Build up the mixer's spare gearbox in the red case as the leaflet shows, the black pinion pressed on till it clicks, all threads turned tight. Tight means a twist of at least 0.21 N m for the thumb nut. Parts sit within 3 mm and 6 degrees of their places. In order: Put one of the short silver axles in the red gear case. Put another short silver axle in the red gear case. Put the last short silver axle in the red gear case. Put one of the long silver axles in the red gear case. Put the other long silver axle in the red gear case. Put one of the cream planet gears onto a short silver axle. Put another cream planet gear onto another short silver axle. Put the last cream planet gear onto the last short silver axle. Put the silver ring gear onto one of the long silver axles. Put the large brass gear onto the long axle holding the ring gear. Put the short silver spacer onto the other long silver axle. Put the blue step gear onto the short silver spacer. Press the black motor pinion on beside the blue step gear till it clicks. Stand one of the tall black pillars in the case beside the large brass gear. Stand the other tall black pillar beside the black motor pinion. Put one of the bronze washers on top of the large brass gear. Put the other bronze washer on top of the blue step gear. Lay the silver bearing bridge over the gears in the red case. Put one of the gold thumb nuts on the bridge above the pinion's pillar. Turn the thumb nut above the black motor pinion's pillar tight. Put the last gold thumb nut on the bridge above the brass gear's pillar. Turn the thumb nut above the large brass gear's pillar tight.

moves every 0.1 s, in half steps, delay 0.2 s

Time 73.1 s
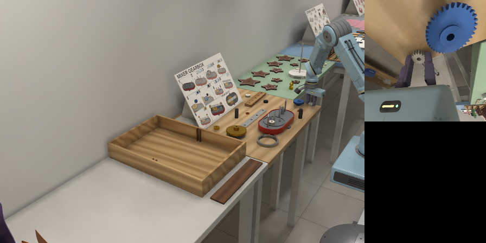C527 R665713702500600500438500579024e665603645

R500484500500504500500
R499462498500510500500
R495436496501518502500
R490420490500522500500
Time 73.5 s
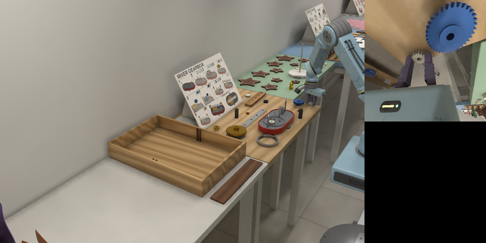C527 R665711702501600500440500580023e665601643

R477418476500524500500
R463426461498528501500
R449454444498528501500
R434480430500528500500
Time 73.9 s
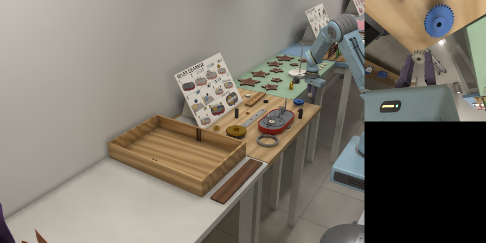C527 R661694698500600501455499589023e665593631

R428496424500528500500
R428500424500528500500
R428500424500528500500
R430500423500528500500
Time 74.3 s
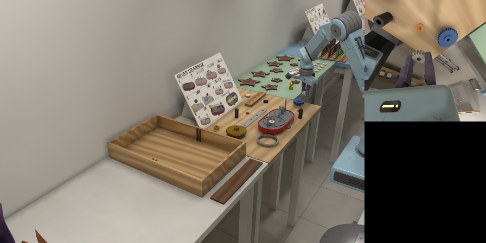C527 R647690682500600500475500597023e661589617

R429500421500528500500
R428500424500528500500e483496450
R425500423498530501500
R429500426498530501500
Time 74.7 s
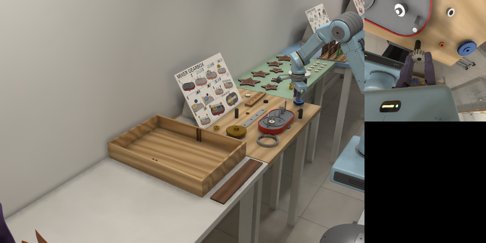C527 R631690665500600501497499600023e656588604

R434502430500526500500
R442508436500524500500
R459528454500522500500
R475548473500518500500
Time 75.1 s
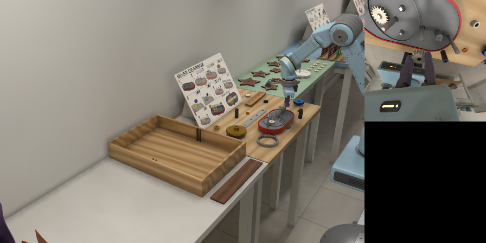C527 R616690649500600500518500598023e651589594

R486548487501514502500
R495534496501510502500
R500516500
R501506502
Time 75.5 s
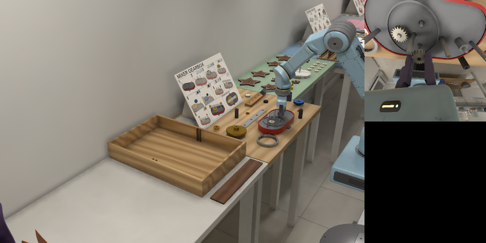C527 R611699643500600501531499595023e644594592

hold
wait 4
R499502498
R499506498497500499500
R499510498
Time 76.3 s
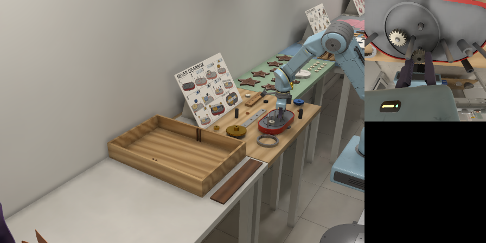C527 R611700644499600501532499595023e644594593

R498512501
R500510500
R500510500
R500510500
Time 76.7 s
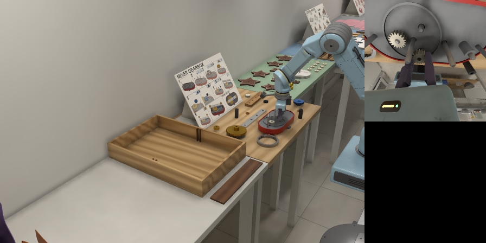C527 R611703643500600500532500595023e642595594

R501510502
R501510502
R500512500
hold
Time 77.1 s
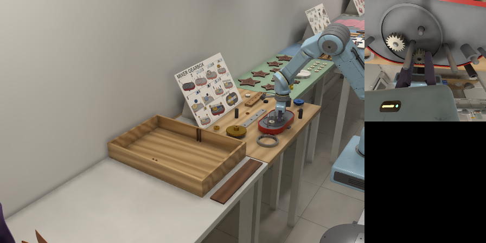C527 R611705644500600500532500595023e641596594

R500504500
hold
hold
R500500500
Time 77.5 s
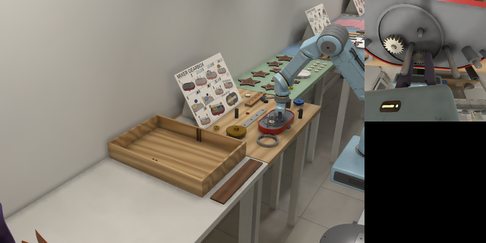C527 R611706644500600500532500595023e640597595

hold
hold
hold
R500500500500500500510
R500500500500500500506
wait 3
